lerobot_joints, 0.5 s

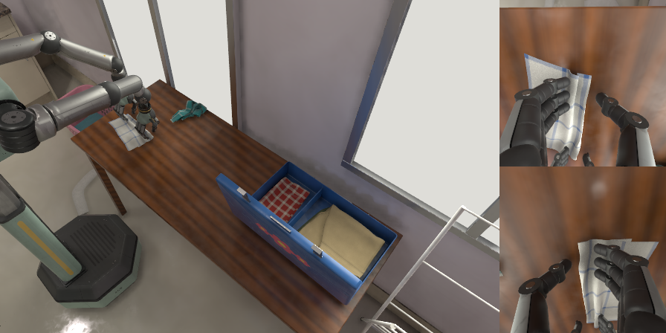R joints 76 -6 -129 42 -56 21 -30, 581 -34 28, -10 1 -99, -99 4 10, 34, tips 0 -27 145, 23 25 147, 0 25 147, -23 25 147. L joints 77 11 -122 53 -57 15 -41, 583 149 28, -11 -3 -99, 99 1 -11, 39, tips 0 30 145, 23 -28 147, 0 -28 147, -23 -28 147. Torso joints 852. Base. Camera 11 -1296 1452, 43 41 -80, 69 -72 0
{"right_j1.pos": 76.3, "right_j2.pos": -6.0, "right_j3.pos": -128.5, "right_j4.pos": 41.8, "right_j5.pos": -56.4, "right_j6.pos": 21.2, "right_j7.pos": -30.5, "right_grip.pos": 27, "right_thumb_x.pos": 0.0, "right_thumb_y.pos": -26.5, "right_thumb_z.pos": 145.0, "right_index_x.pos": 23.0, "right_index_y.pos": 25.5, "right_index_z.pos": 146.7, "right_middle_x.pos": 0.0, "right_middle_y.pos": 25.4, "right_middle_z.pos": 146.7, "right_ring_x.pos": -23.0, "right_ring_y.pos": 25.3, "right_ring_z.pos": 146.8, "left_j1.pos": 77.3, "left_j2.pos": 11.2, "left_j3.pos": -122.2, "left_j4.pos": 53.3, "left_j5.pos": -57.3, "left_j6.pos": 14.5, "left_j7.pos": -41.5, "left_grip.pos": 31, "left_thumb_x.pos": 0.0, "left_thumb_y.pos": 29.5, "left_thumb_z.pos": 145.2, "left_index_x.pos": 23.0, "left_index_y.pos": -27.8, "left_index_z.pos": 146.6, "left_middle_x.pos": 0.0, "left_middle_y.pos": -27.6, "left_middle_z.pos": 147.0, "left_ring_x.pos": -23.0, "left_ring_y.pos": -27.7, "left_ring_z.pos": 146.7, "t1.pos": 852.5, "forward.pos": 0.0, "left.pos": 0.0, "turn_left.pos": 0.0}

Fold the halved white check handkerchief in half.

{"right_j1.pos": 77.4, "right_j2.pos": -5.1, "right_j3.pos": -127.6, "right_j4.pos": 44.0, "right_j5.pos": -56.9, "right_j6.pos": 20.5, "right_j7.pos": -30.0, "right_grip.pos": 28, "right_thumb_x.pos": 0.0, "right_thumb_y.pos": -26.9, "right_thumb_z.pos": 145.1, "right_index_x.pos": 23.0, "right_index_y.pos": 25.1, "right_index_z.pos": 146.6, "right_middle_x.pos": 0.0, "right_middle_y.pos": 25.6, "right_middle_z.pos": 146.7, "right_ring_x.pos": -23.0, "right_ring_y.pos": 25.9, "right_ring_z.pos": 146.8, "left_j1.pos": 78.3, "left_j2.pos": 12.0, "left_j3.pos": -121.7, "left_j4.pos": 55.2, "left_j5.pos": -58.0, "left_j6.pos": 14.1, "left_j7.pos": -40.9, "left_grip.pos": 32, "left_thumb_x.pos": 0.0, "left_thumb_y.pos": 29.7, "left_thumb_z.pos": 145.1, "left_index_x.pos": 23.0, "left_index_y.pos": -27.9, "left_index_z.pos": 146.5, "left_middle_x.pos": 0.0, "left_middle_y.pos": -27.9, "left_middle_z.pos": 147.0, "left_ring_x.pos": -23.0, "left_ring_y.pos": -27.8, "left_ring_z.pos": 146.7, "t1.pos": 852.5, "forward.pos": 0.0, "left.pos": 0.0, "turn_left.pos": 0.0}
